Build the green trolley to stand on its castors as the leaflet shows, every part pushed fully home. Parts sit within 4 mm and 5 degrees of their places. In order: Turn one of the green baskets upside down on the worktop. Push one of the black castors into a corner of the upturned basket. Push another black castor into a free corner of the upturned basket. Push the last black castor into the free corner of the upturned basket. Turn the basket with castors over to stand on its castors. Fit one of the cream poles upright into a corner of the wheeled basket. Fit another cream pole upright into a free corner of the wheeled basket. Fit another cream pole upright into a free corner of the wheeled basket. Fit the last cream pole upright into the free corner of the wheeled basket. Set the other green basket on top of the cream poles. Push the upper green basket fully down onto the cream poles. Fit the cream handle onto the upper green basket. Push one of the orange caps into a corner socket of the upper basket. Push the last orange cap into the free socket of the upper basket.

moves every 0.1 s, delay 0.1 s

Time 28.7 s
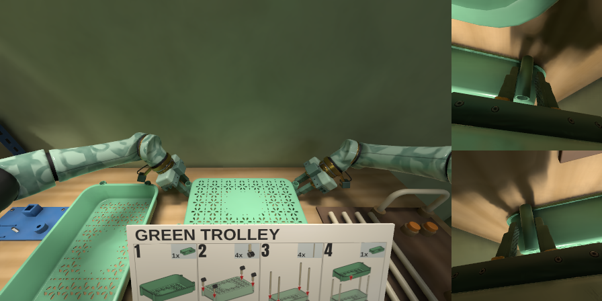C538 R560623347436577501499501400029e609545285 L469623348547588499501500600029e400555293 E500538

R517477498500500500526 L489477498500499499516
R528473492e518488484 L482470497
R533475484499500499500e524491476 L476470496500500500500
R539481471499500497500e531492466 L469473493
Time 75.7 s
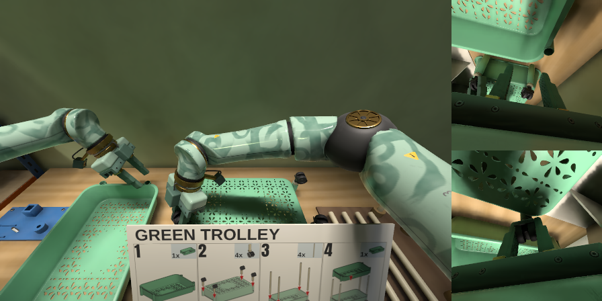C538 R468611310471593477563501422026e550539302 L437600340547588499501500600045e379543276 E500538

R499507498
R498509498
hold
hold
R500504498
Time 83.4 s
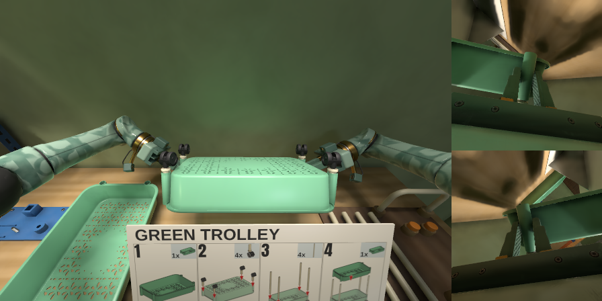C538 R558596344408534482499449414021e608555285 L468595345583547471501551586021e400557292 E500538

R499488495489508510500 L499488496488491487500
R500489495489509510500 L499490496489490488500
R500491496489509511500 L499491495489490488500
R500492496490509511500 L499492495489489489500
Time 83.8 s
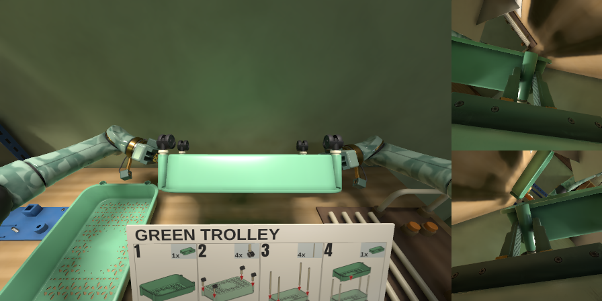C538 R558591342402517488498435424021e612557280 L468590343594526477501564576021e395562288 E500538

R500494495490510510500 L499494495489488489500
R500495495489511509500 L499495495490488489500
R500496495490511509500 L499497495490488489500
R500497495490512509500e515501481 L499498496490487490500
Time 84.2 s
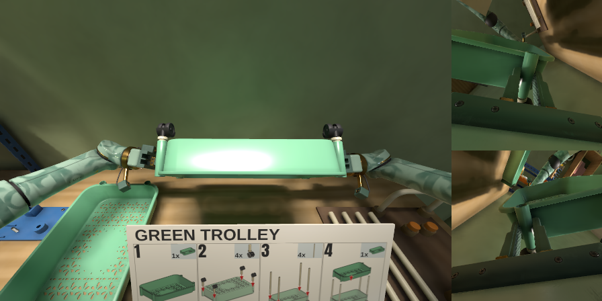C538 R557588340400500502498423437022e619560272 L468587341599506491501577564021e387569279 E500538

R500499496490512509500 L498498496490486490500
R500499497490512508500 L498498496490486491500
R500500497490513507500 L498500497489485492500
R501499497489513507500 L499500498489485492500
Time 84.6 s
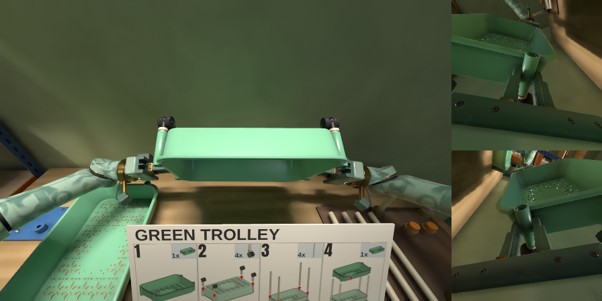C538 R557588339402491517499415448021e623561266 L468587340600495508501585553021e382573272 E500538

R501500498489513506500 L499500498490485493500
R500499499490513506500 L498500498490485494500
R500499499490514505500 L498499499489485494500
R500499499489514504500 L498500500489485495500
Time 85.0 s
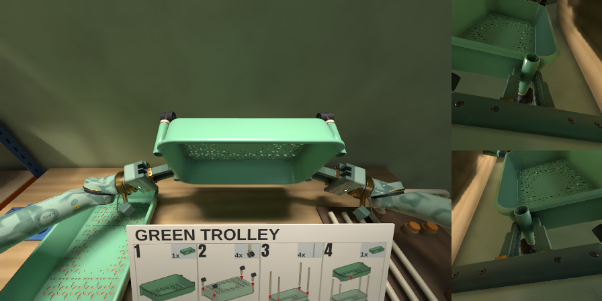C538 R557588339409486539499407464021e629561257 L467587340594487533500593536021e377577261 E500538

R500500499489513504500 L499500499489485496500
R500499500489513503500 L499500500489485496500
R500499500489513502500 L499500500488486497500
R500499500488512502500 L499499500488487498500
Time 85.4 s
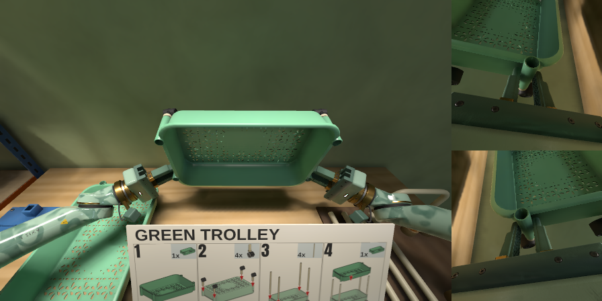C538 R557588339419490558499402482021e632559250 L467587340583490554500598519021e375580254 E500538

R500499500487511501500 L499499500487487498500
R500499501487511500500 L499500500486487499500
R499500500487510500500 L499500499486488500500
R499500499486508500500 L499499499486489501500
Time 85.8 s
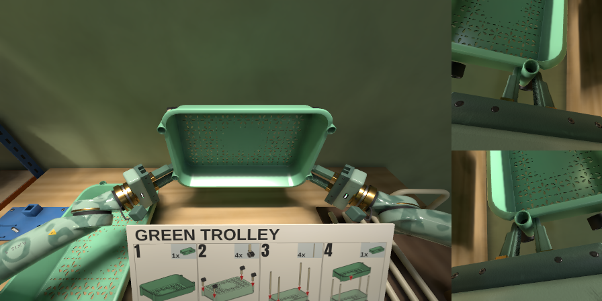C538 R557588339428500570499400500022e633558246 L466587340573499568500600501021e376585249 E500538

R499499499487506499500 L499499499487492501500
R499499499489504499500e502494497 L500499499488494501500
R499500498490503500500 L500499498489496501500
R499499497490502500500 L500499497490497501500
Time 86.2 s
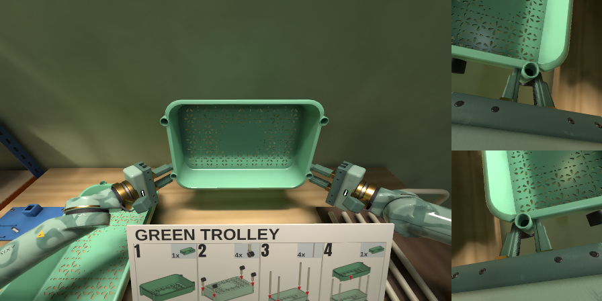C538 R556589339435516574499402520022e634556244 L465588340564515575499598480021e378587249 E500538

R498499495489501500500 L500499496489498500500
R498499495489500499500 L500499496489498500500
R498499495488499500500 L500498495488500500500
R498500493487497501500 L501499493487501500500
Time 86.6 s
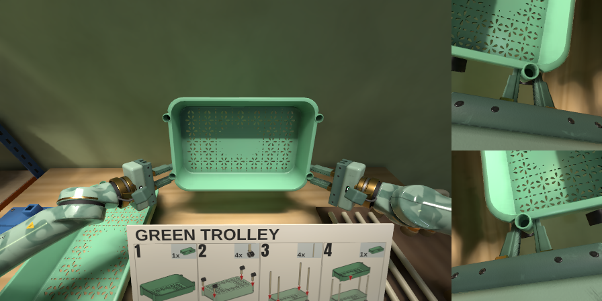C538 R556589337436530571500408539021e635546246 L465588338561530573500592462021e376582252 E500538

R499498491486496502500 L501498491486502498500
R499498488485494503500 L501498488485504497500
R498498487484493504500 L500499487484506495500
R498500486483493505500e499498499 L500500486483507494500
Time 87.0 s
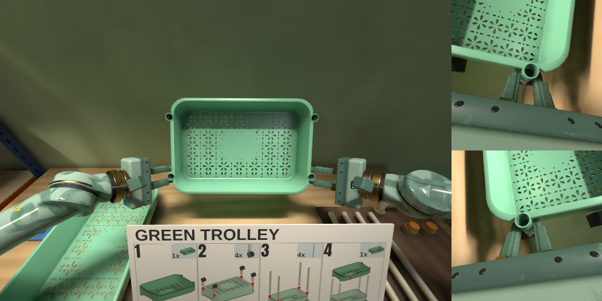C538 R555589333432541561500417556022e634538247 L465588334563543564499583445021e374577255 E500538

R498502485484493506500e501508497 L500501485483507493500
R499504483484493508500e501513497 L500503483484507493500
R499504483485493509500e501512498 L500505483485506492500
R499506484486493509500e500514500 L500507484484506491500
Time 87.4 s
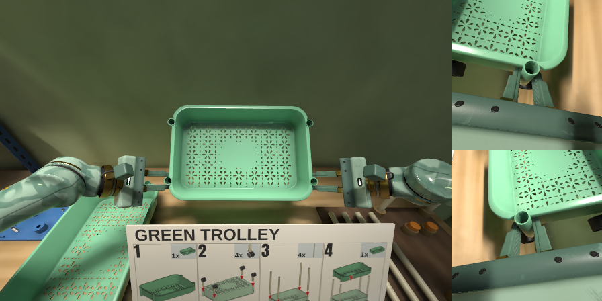C538 R555590327422547542500434575022e634539247 L464589328573552545499567425021e371570255 E500538

R499508485486493509500e500520500 L500509485485505491500
R499509486486495508500e500525498 L500509486486504492500
R500509487487496508500e499527498 L500509487486504493500
R499510487487496508500e498527498 L500510488486503493500
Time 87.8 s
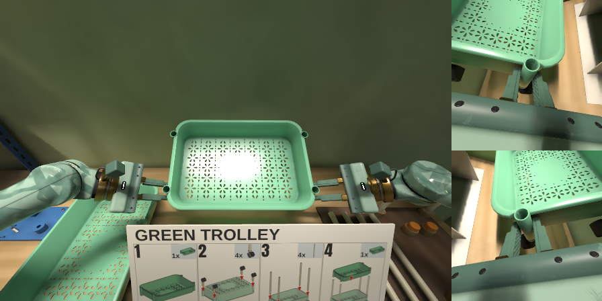C538 R554594320413544522500455589022e634550246 L464594321582551525499546411021e370570254 E500538

R499513488486497509500e497530498 L500513488485503492500
R500515489485498508500e495531499 L499515488484502492500
R500516491484498507500e494531499 L500517489483501493500
R500516492484499506500e492529501 L499517492483501495500
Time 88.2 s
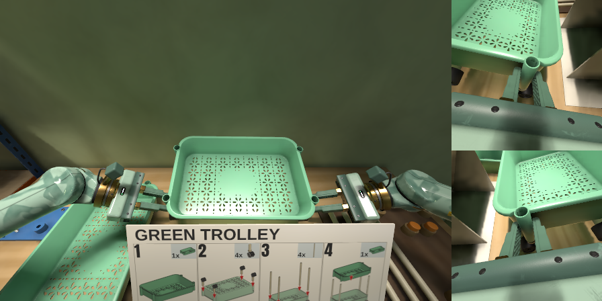C538 R554600315408539511500474597022e633559246 L464599317587548512499527404021e371572253 E500538

R500517494484500505500e492524502 L499517495484501496500
R500515497488500503500e493518502 L499516497487500497500
R500513499493500502500e495512502 L499514498492500499500
R500511500e496510501 L499512499
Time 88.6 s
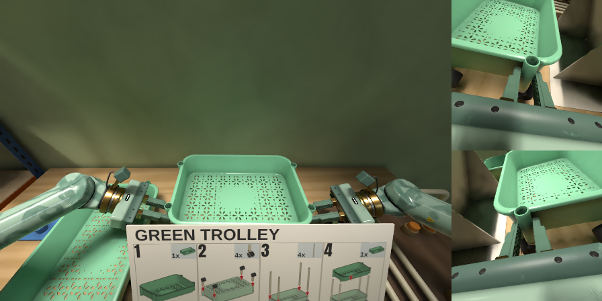C538 R554607313406534501500497600021e630569247 L464606314590545500499503400021e373576255 E500538

R500510500500500501500e496510499 L499510499499500500500
R500506500e498507498 L500507499
R501503499e499503498 L500503499
hold
